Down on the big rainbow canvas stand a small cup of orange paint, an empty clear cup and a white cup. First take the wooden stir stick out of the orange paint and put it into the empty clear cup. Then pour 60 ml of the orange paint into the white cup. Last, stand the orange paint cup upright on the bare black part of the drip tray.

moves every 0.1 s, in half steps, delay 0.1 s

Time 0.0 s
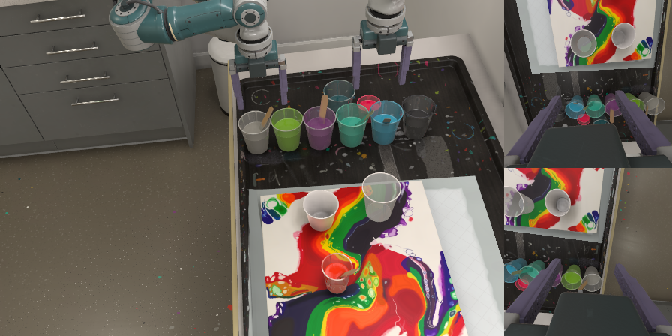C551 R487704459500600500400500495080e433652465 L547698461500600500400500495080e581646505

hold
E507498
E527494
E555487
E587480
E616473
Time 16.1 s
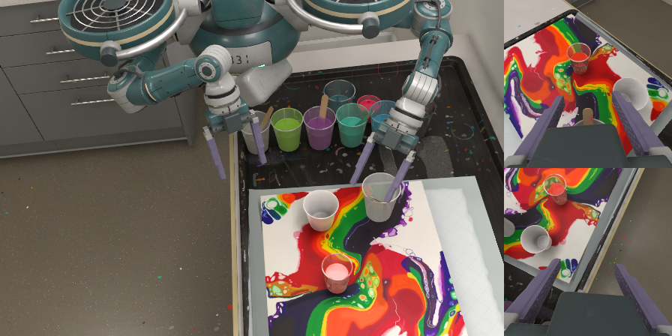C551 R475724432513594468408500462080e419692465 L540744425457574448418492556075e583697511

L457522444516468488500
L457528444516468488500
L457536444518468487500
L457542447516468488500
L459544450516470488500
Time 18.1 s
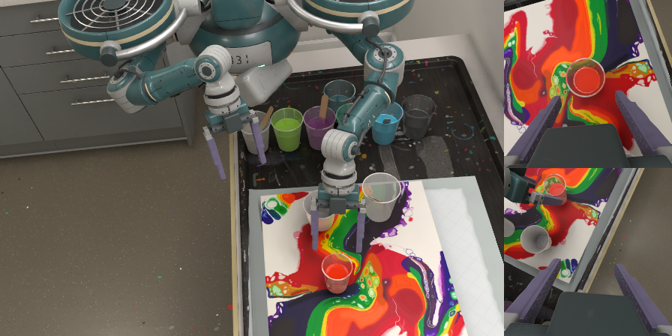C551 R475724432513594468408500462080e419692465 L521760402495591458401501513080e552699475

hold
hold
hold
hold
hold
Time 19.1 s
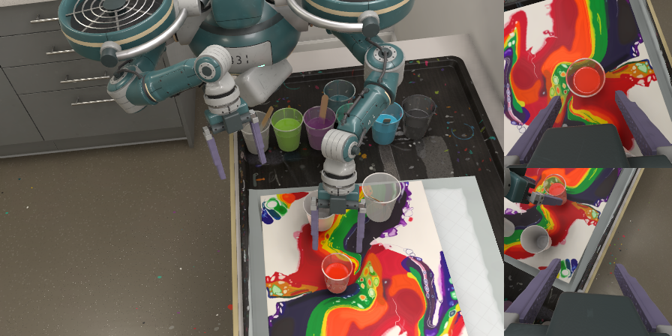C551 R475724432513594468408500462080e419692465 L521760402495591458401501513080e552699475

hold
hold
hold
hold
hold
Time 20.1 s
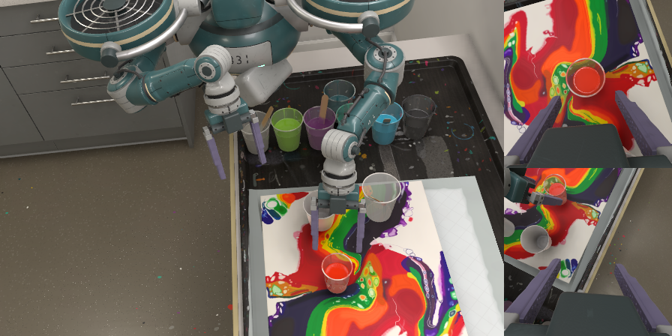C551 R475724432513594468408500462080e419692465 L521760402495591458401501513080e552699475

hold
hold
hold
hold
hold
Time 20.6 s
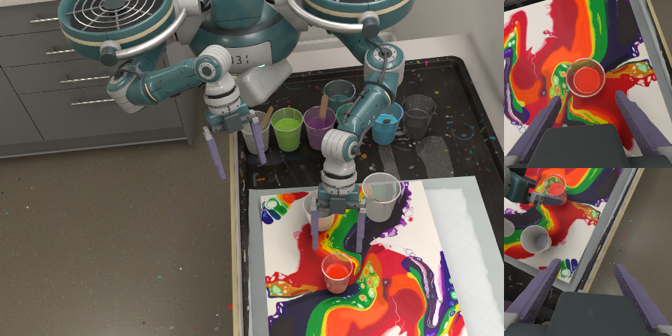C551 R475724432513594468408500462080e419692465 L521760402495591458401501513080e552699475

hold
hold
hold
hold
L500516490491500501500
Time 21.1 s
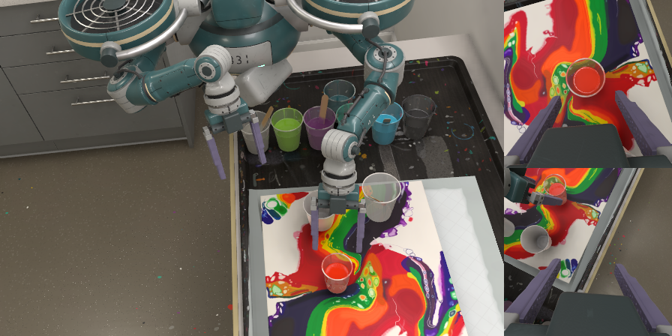C551 R475724432513594468408500462080e419692465 L521760402495591458401501513080e552699475

L499534478481500504500
L498552470480500502500e497528502
L496560464482500503500
L493558463
L494552467
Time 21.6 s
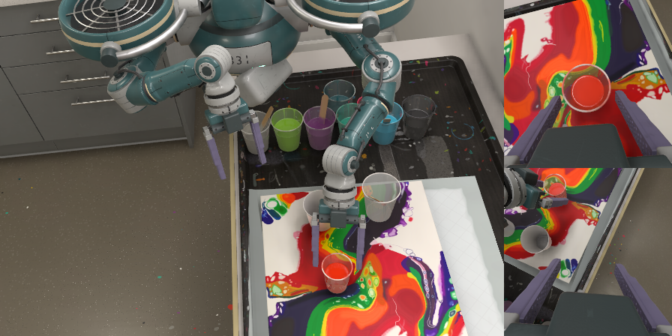C551 R475724432513594468408500462080e419692465 L521770396493584447401500513080e551704475

L496536474
L497526482
hold
L500504497
hold
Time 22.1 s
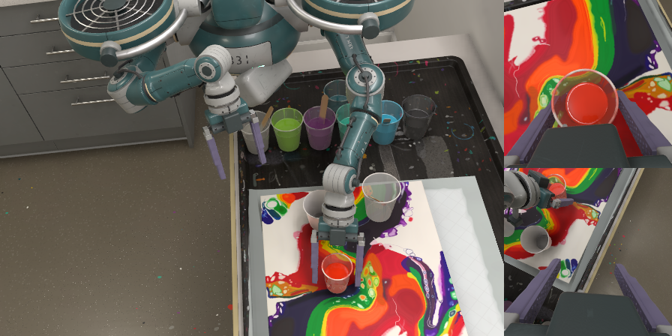C551 R475724432513594468408500462080e419692465 L520777391493584446401500513080e543710473

L500500500499500498495
L500500500
hold
L500500500500500500495
hold
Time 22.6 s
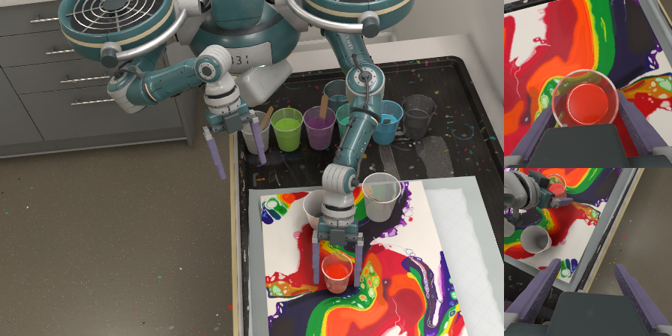C551 R475724432513594468408500462080e419692465 L520777391493584446401501513071e543710473

L500500500500500500495
hold
L500500500500500500495
hold
L500500500500500500495
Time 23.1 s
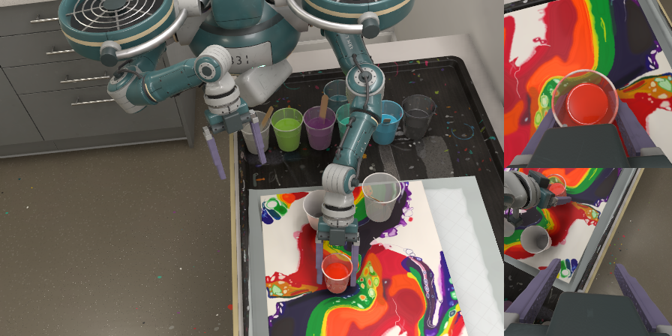C551 R475724432513594468408500462080e419692465 L520777391493584446401501513060e543710473

hold
L500500500500500500495
hold
hold
hold
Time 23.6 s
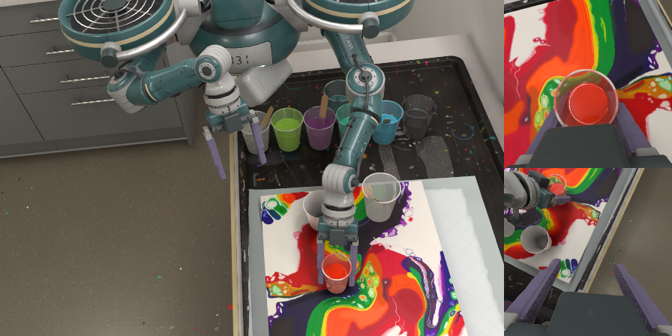C551 R475724432513594468408500462080e419692465 L520777391493584446401501513054e543710473

L500500500500500500495
hold
hold
hold
L500490500501500502505
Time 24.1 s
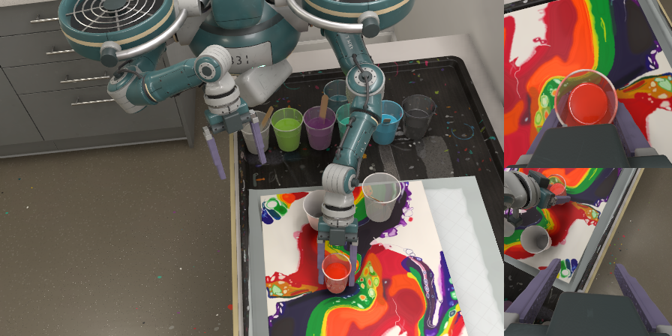C551 R475724432513594468408500462080e419692465 L520777391493584446401501513053e543710473

L500478500
L499456498
L500444500499504498500
L499438506499516498500
L502446513499528498500
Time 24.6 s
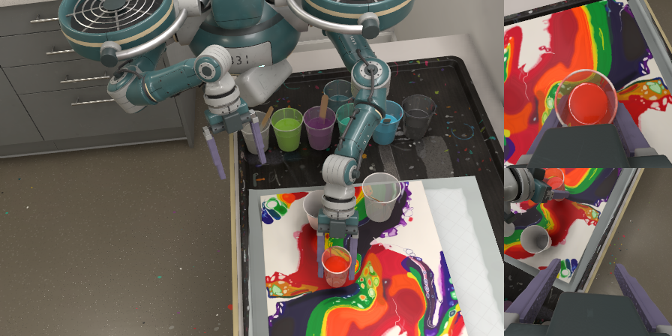C551 R475724432513594468408500461080e419692465 L520767391491584446401501517053e547705474

L502460516499536496500
L500472517499540496500
L500482517499542496500
L501484519498540497500
L501484519498540497500e520494510
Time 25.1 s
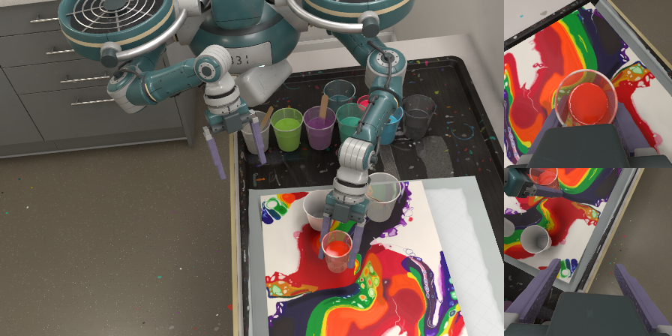C551 R475724432513594468408500461080e419692465 L520760395478584450411504545053e553703476

L501484519499540496500e514490509
L501484519499540496500
L501486519498540494500
L502488520497540492500
L502490520496540491500
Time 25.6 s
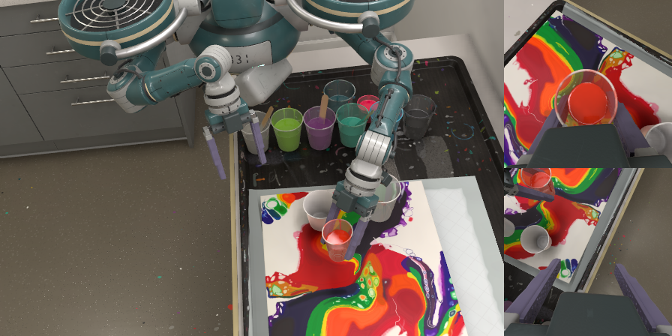C551 R475724432513594468408500462080e419692465 L521756401465584459434509575053e557702478

L502494520496538491500
L502496520495538489500
L504500522492538489500
L505504524491538487500
L503508525489536485500
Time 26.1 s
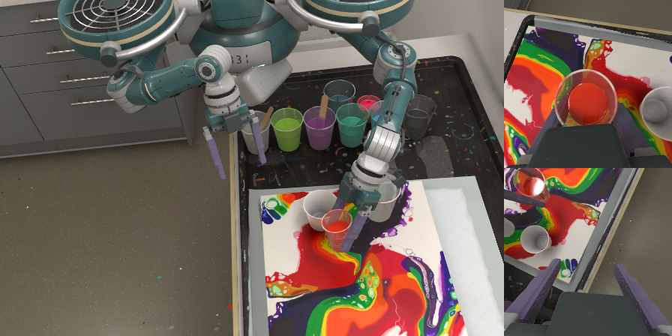C551 R475724432513594468408500462080e419692465 L521755406461586466460517590053e559702479

L502510523488534484500
L502512523487534482500
L504514522486532483500
L504516522486532483500
L504516522486532483500e519498516
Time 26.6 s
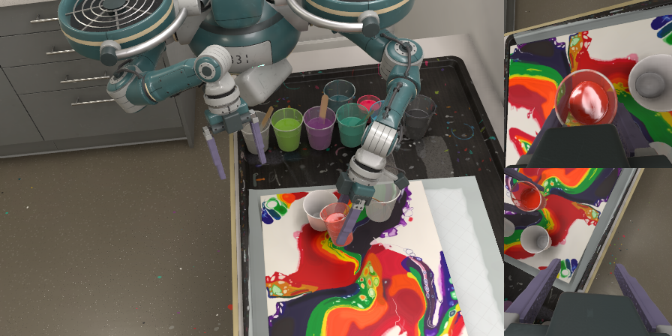C551 R475724432513594468408500461080e419692465 L522758411464587467491531594053e563703482

L502514520486530483500e517496513
L503512518487528485500e514498512
L502510513492520489500
L501506509495512494500
L501502504498506497500
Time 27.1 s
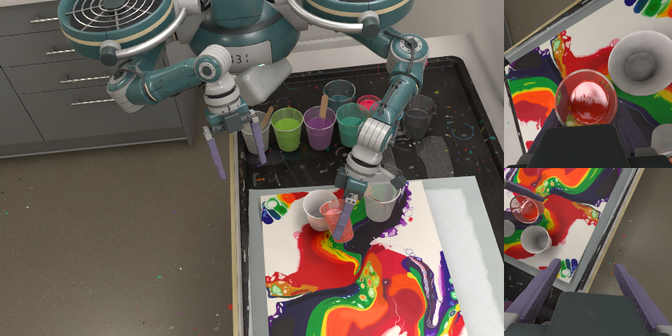C551 R475724432513594468408500461080e419692465 L523762416467588466516540590053e566702485

hold
hold
hold
hold
hold
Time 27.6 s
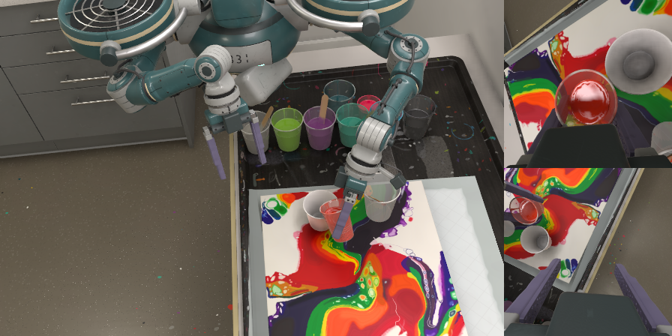C551 R475724432513594468408500462080e419692465 L523762416467588466518541589053e567703486

hold
hold
hold
hold
hold
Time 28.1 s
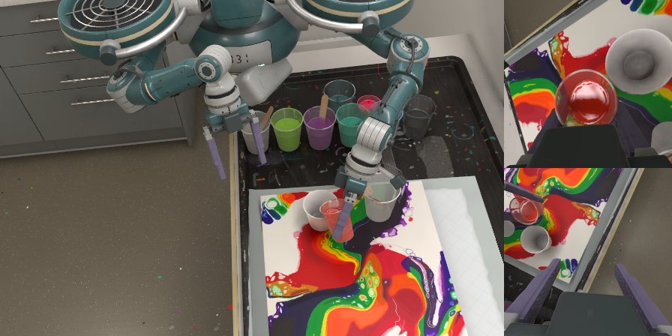C551 R475724432513594468408500462080e419692465 L523762416467588466518541589053e567703486

hold
hold
hold
hold
hold
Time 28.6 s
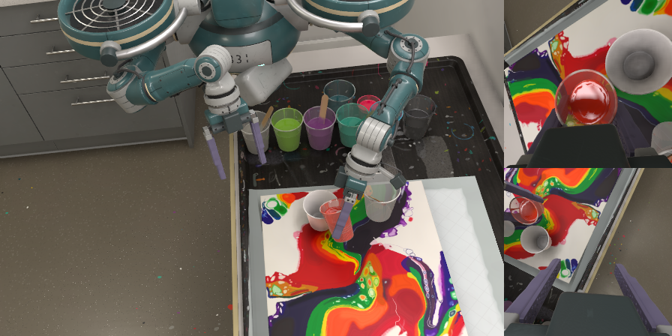C551 R475724432513594468408500462080e419692465 L523762416467588466518541589053e567703486

hold
hold
hold
hold
hold
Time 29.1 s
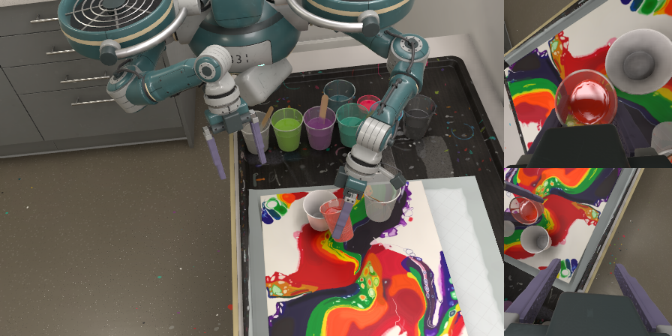C551 R475724432513594468408500462080e419692465 L523762416467588466518541589053e567703486

hold
hold
hold
hold
L500496500492500496500
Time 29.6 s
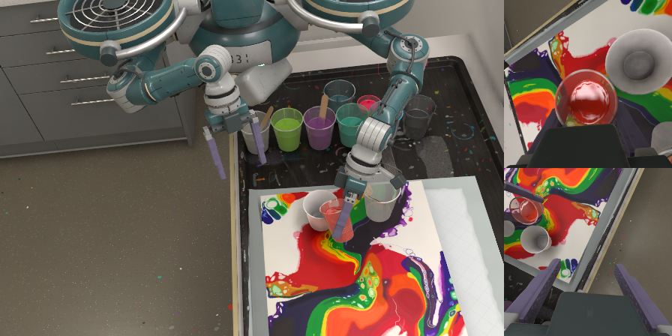C551 R475724432513594468408500462080e419692465 L523762416467588466518541589053e567703486

L500494503484500492500
L498490504476500488500
L497486507472500485500
L496484505469500485500
L496484505469500485500
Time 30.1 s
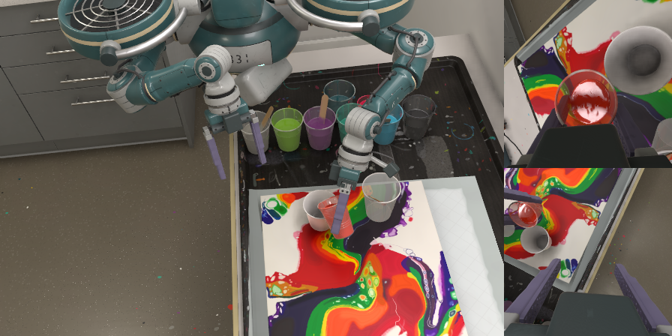C551 R475724432513594468408500461080e419692465 L522760417476584451522554581053e570702489

L498488504468502483500
L500488503468502483500
L500490503468500483500
L497488502466500483500
L497488502466500483500
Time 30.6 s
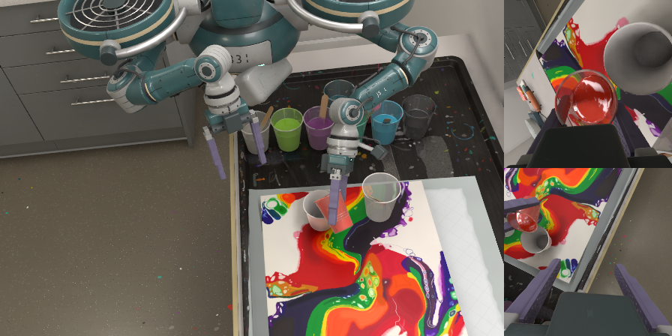C551 R475724432513594468408500462080e419692465 L522756418487568428533571562053e573705494

L498488501467500482500
L500488500468500483500e496520501
L498488501469500485500
L500490500479500491500
hold
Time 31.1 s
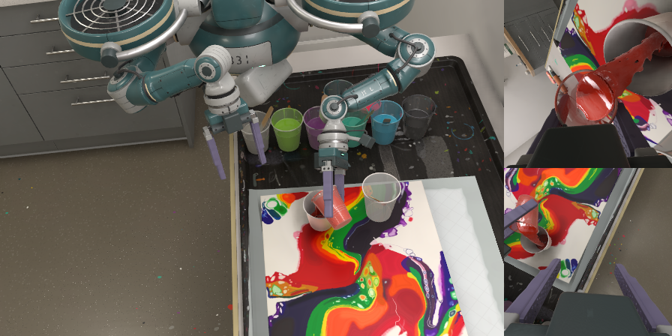C551 R475724432513594468408500461080e419692465 L521754419495550414542580544053e573710495

hold
hold
hold
hold
L500500500499500498500
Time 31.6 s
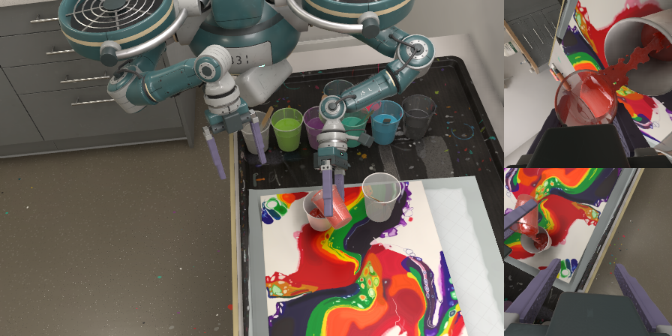C551 R475724432513594468408500461080e419692465 L521754418495549413542580542052e573711495

hold
hold
hold
hold
hold
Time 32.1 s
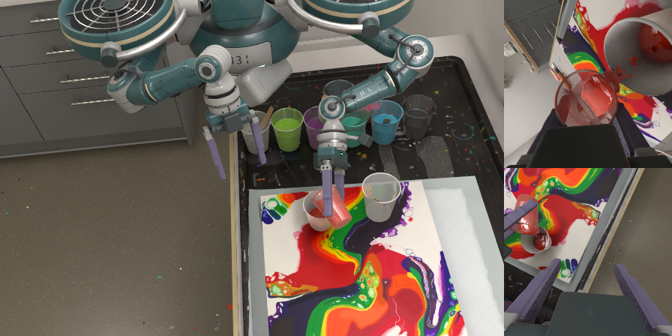C551 R475724432513594468408500462080e419692465 L521754418495548413543580542052e573711495

hold
hold
hold
hold
hold
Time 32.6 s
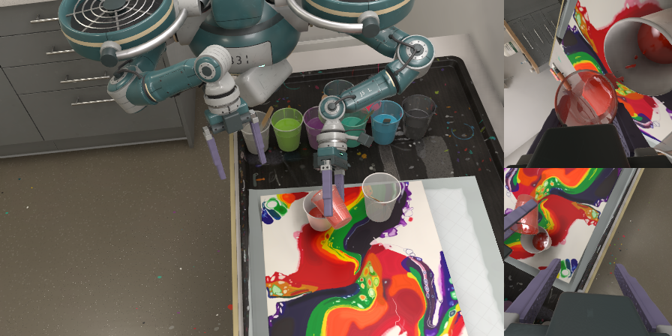C551 R475724432513594468408500462080e419692465 L521754418495548413543580542052e573711495

hold
hold
hold
hold
hold
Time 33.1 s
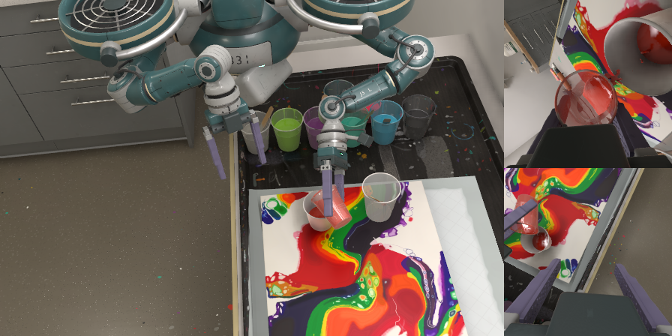C551 R475724432513594468408500462080e419692465 L521754418495548413543580542052e573711495

hold
hold
hold
hold
hold
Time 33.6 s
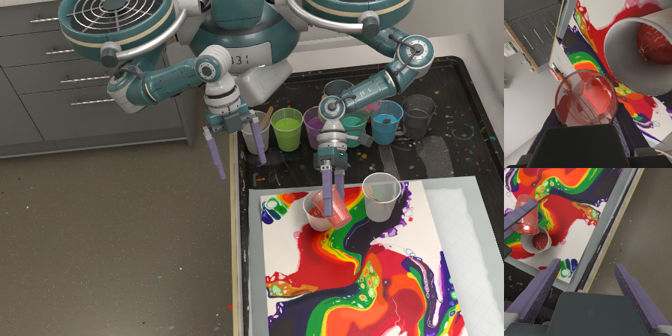C551 R475724432513594468408500462080e419692465 L521754418495548413543580542052e573711495

hold
hold
hold
hold
L500500500503500500500
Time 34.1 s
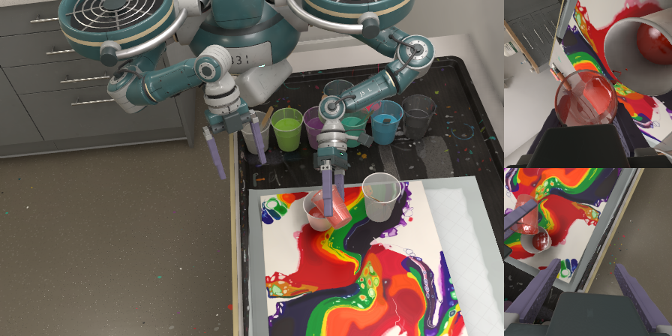C551 R475724432513594468408500462080e419692465 L521754418495548413543580542052e573711495

L502506499514500505500
L502508499524500512500
L502510499532500517500
L500510500533500518500
L497508502533500518500
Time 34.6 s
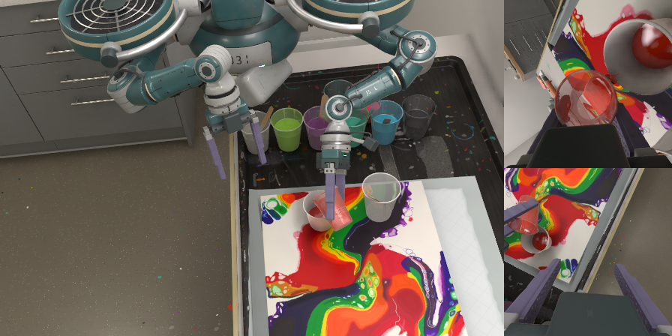C551 R475724432513594468408500462080e419692465 L522756418491562422536575555052e573708494

L496504505532500517500
L497500507532500517500
L496498508533500515500
L494494509534500517500
L494492509533500518500
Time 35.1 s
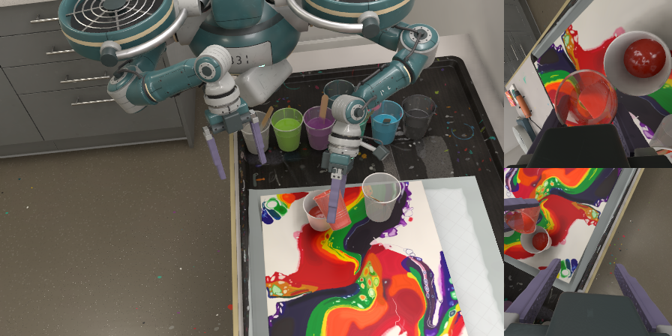C551 R475724432513594468408500462080e419692465 L521756419481579442526562574052e573702493

L495492511533500518500
L494490516532500517500
L494486536533504515500
L495482558535508514500
L498486576536510516500e512488513
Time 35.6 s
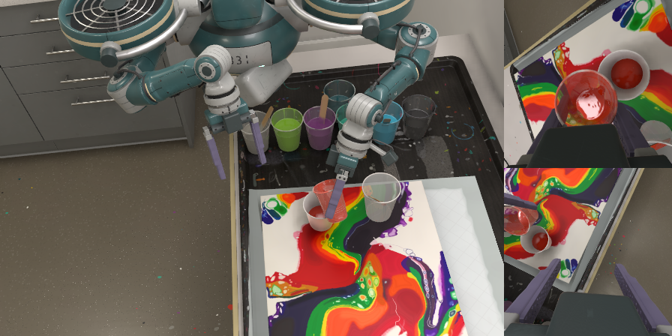C551 R475724432513594468408500462080e419692465 L520753425468588466520542589052e572698490

L498492586536512516500e516488518
L498508600535512514500
L498522610534510513500
L496538614530508511500
L496544614526508508500
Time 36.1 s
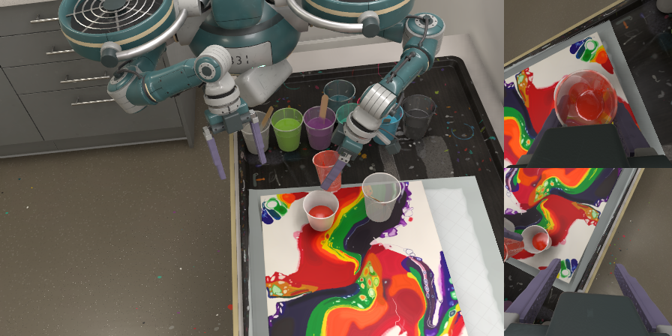C551 R475724432513594468408500461080e419692465 L519755450454589496525517595052e577698499

L496550611523508508500
L498552607520506508500
L497556598517504507500
L497562588516504506500
L498574566511504505500
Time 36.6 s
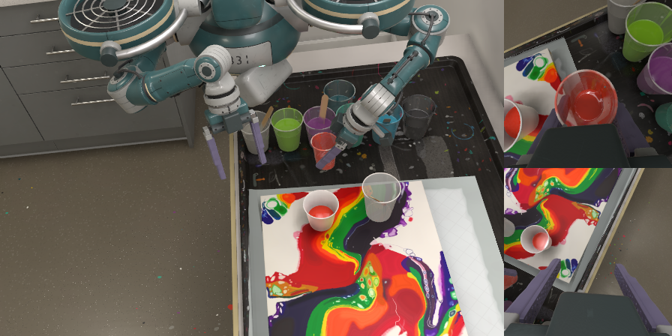C551 R475724432513594468408500461080e419692465 L518767473449586511528504596052e582701508

L499582543507504503500
L500576520503502500500
L499562506
L502544499e492510486
L502526499
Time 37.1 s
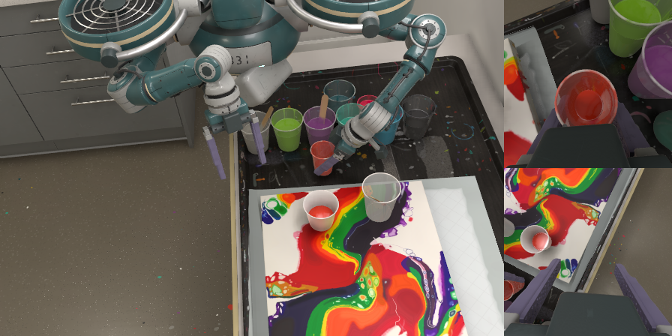C551 R475724432513594468408500462080e419692465 L518784481448584517530500595052e581707509

L502510499
hold
hold
L500502500
hold
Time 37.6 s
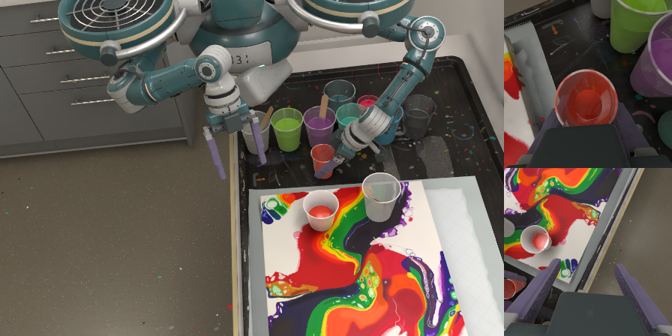C551 R475724432513594468408500462080e419692465 L518786481448584516530500595053e580708508

hold
hold
hold
hold
hold
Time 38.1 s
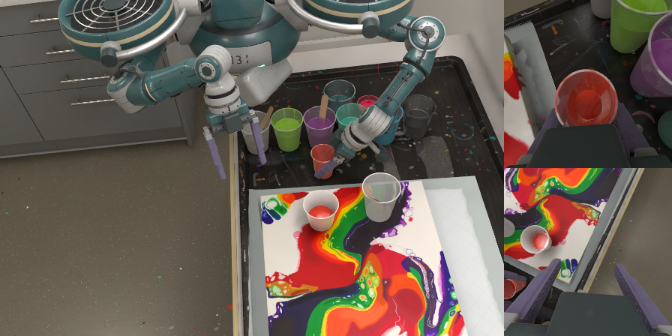C551 R475724432513594468408500462080e419692465 L518786481448584516530500595053e580708508

hold
L500502500500500500523
hold
hold
hold
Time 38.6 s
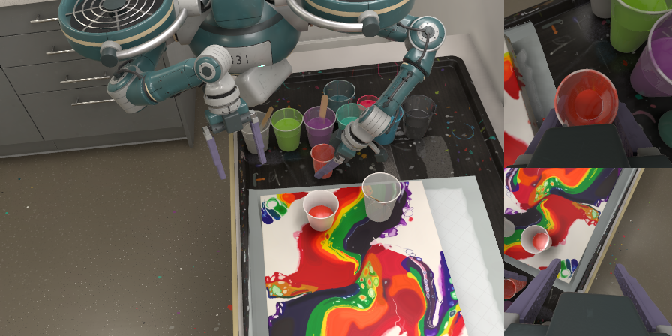C551 R475724432513594468408500462080e419692465 L518786481448584516530501595060e580708508

L500500500
hold
hold
L504490499
L510476497
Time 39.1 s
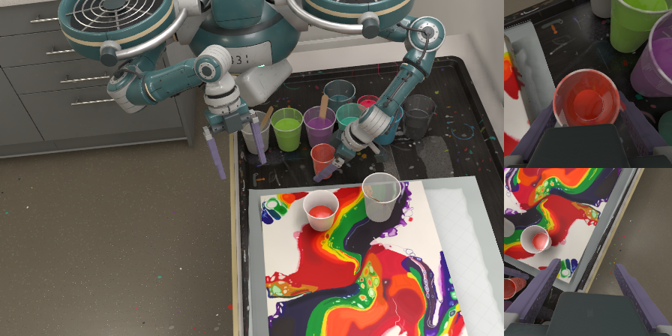C551 R475724432513594468408500462080e419692465 L518786481448584516530500595076e580708508

L518452494
L521428492
L523410494
L520398493
L515404497
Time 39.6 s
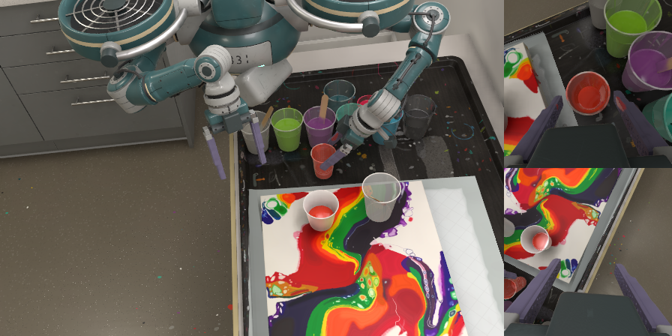C551 R475724432513594468408500461080e419692465 L523768479448584515530501595076e584701514

L509426499
L504454499
hold
hold
hold
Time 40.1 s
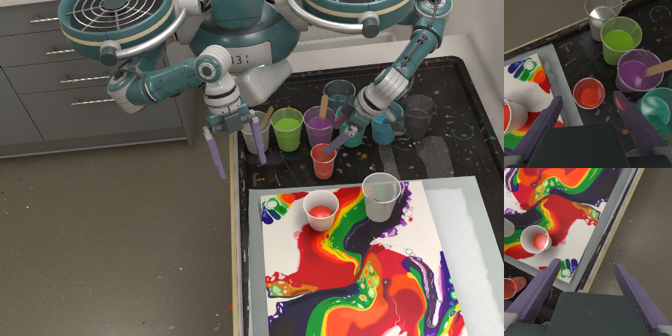C551 R475724432513594468408500462080e419692465 L524757479448584516530501595076e584698516

hold
hold
hold
hold
hold
